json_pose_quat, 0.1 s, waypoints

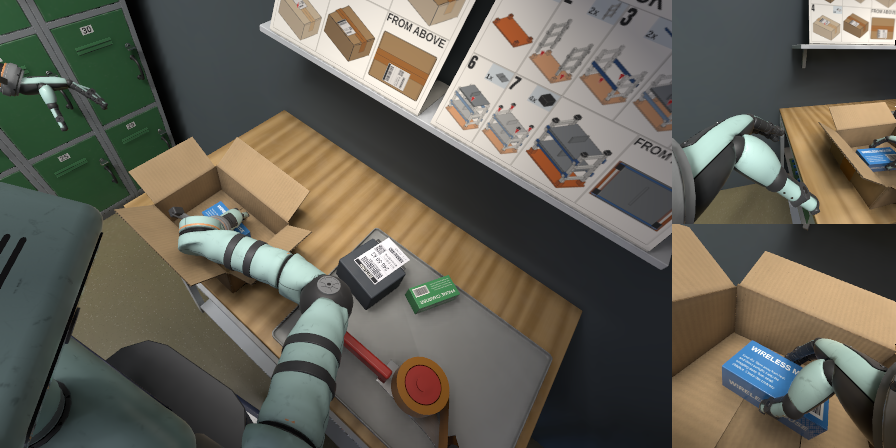R 483 182 38, 11 42 -90, 97 -25 0, 53, tips 13 10 105, 17 75 107, 3 75 105. L 457 525 227, -1 -71 -71, -100 2 0, 81, tips 13 10 103, 18 -89 104, 3 -90 105. Base. Camera 144 -237 793, 54 20 -82, 49 -86 11
{"right": {"position": [0.483, 0.182, 0.038], "rotation": [0.138, -0.772, -0.595, -0.177], "gripper": 0.053, "thumb": [0.013, 0.010, 0.105], "index": [0.017, 0.075, 0.107], "middle": [0.003, 0.075, 0.105]}, "left": {"position": [0.457, 0.525, 0.227], "rotation": [0.271, 0.647, -0.659, 0.269], "gripper": 0.081, "thumb": [0.013, 0.010, 0.103], "index": [0.018, -0.089, 0.104], "middle": [0.003, -0.090, 0.105]}, "base": [0.000, 0.000, 0.000]}

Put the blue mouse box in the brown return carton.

{"right": {"position": [0.483, 0.182, 0.039], "rotation": [0.138, -0.771, -0.595, -0.177], "gripper": 0.069, "thumb": [0.013, -0.003, 0.103], "index": [0.017, 0.084, 0.106], "middle": [0.003, 0.085, 0.105]}, "left": {"position": [0.456, 0.525, 0.227], "middle": [0.003, -0.089, 0.105]}, "base": [0.000, -0.001, 0.000]}
